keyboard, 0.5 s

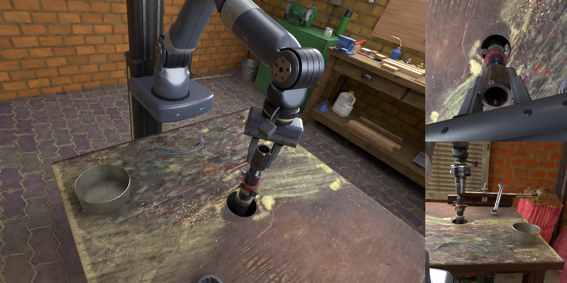R 171 355 397, 0 100 0, -98 0 21, 35. Camera 529, 10 62 78, 99 -16 0

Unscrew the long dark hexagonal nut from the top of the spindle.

> q26 x35
